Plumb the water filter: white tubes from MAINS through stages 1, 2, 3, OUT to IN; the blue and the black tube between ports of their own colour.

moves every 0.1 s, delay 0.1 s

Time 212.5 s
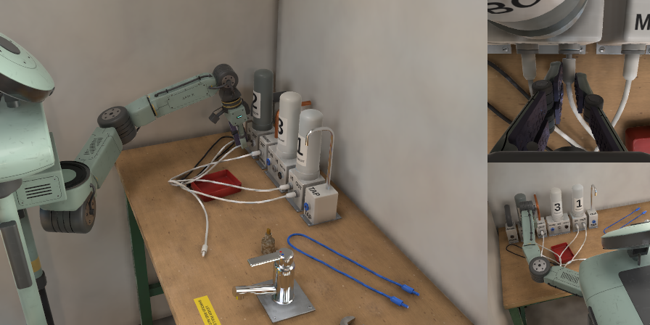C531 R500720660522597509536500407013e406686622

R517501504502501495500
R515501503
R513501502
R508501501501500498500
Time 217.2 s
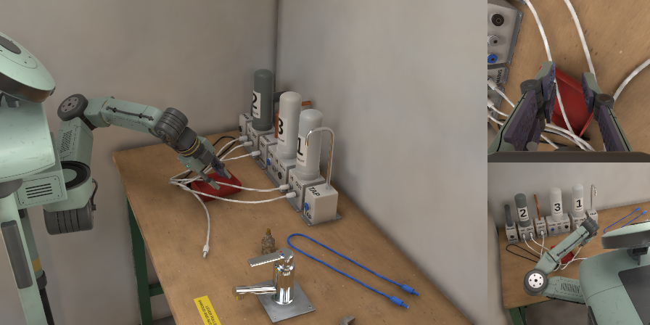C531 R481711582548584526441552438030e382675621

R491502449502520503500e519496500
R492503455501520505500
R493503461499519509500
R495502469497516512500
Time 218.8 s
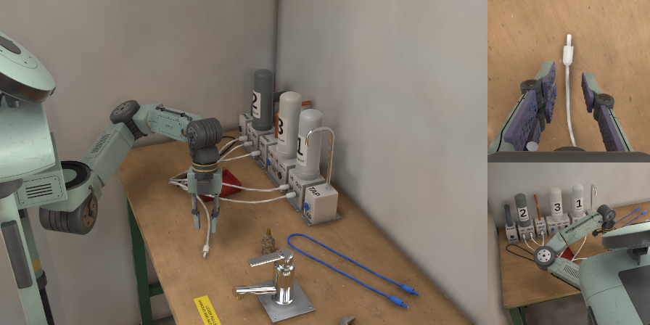C531 R475717542499598483400500506030e418680618

R499505497500501500500
hold
hold
R500500501
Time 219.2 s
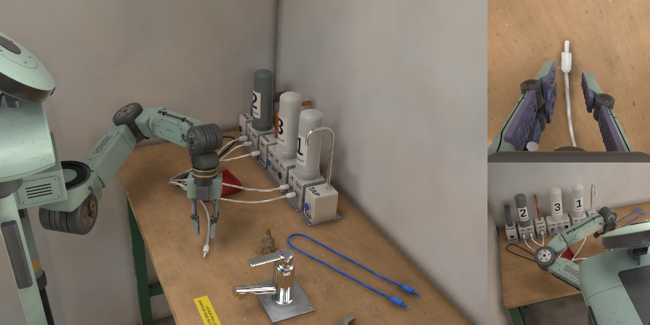C531 R475719541498598483400500509030e419682618

R502506500
R503512499500501500500e501504501
R504518499e502507501
R504519499500502500500e502507501
R503518499
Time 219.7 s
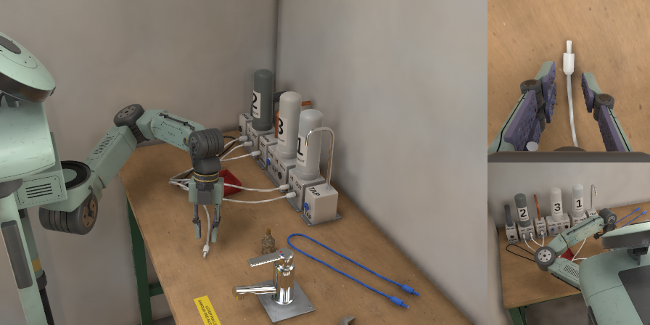C531 R476724541498598483400500510030e420684618

R501515499
R500510499
R500506500
R501503500
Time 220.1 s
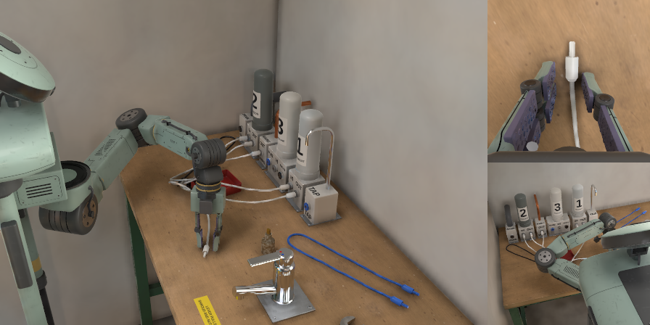C531 R476730540498598483401500511030e420686619

hold
hold
R500501500500500500470
hold
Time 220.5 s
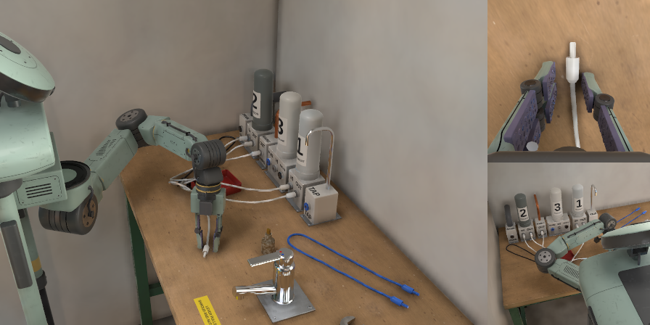C531 R477730540498598483401500511030e420687619

hold
hold
hold
hold
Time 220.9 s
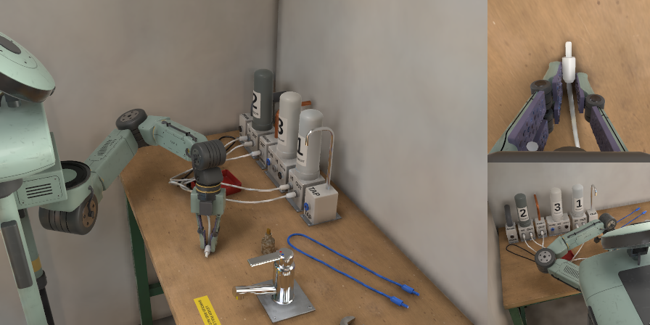C531 R477730540498599483401500511014e420687619

hold
hold
hold
hold
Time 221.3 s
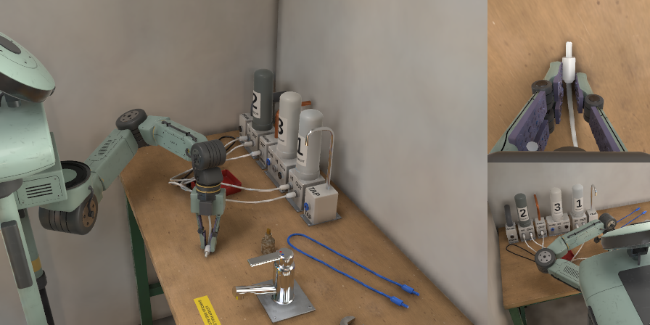C531 R477730540498598483401500511013e420687619

hold
hold
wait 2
R499501500
hold
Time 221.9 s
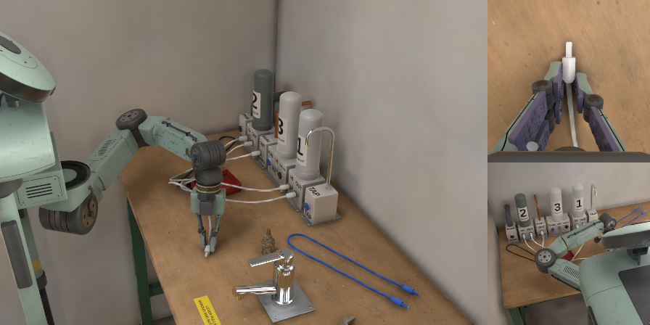C531 R477730540498598483401500511013e420687619

hold
R503492500
R507482501500499500500
R518471502501496497500
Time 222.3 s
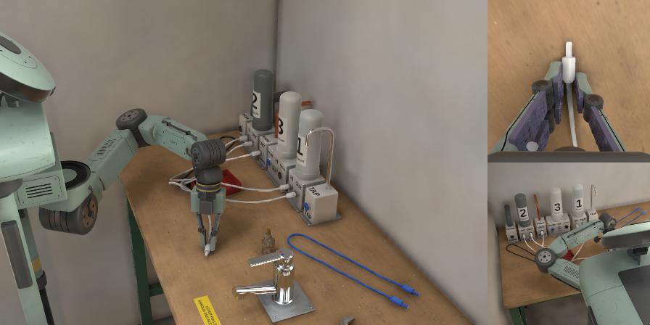C531 R477728540498598483401500511013e421686619

R525468503503492493500e506475492
R526472504505488489500e500472493
R521479503505487487500
R518485503504487485500
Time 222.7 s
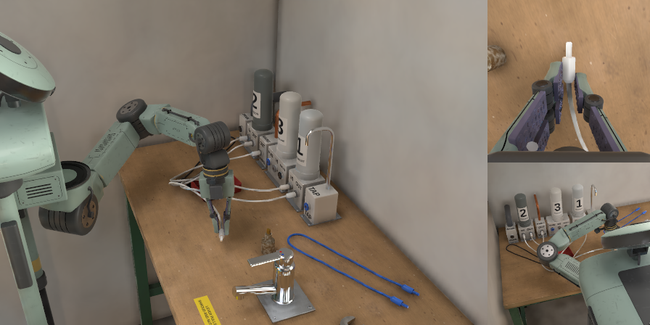C531 R487716542513598489401513496013e422676616

R517488503504488485500
R518488504503488484500
R519488505503488484500
R519488505502488484500e491488499
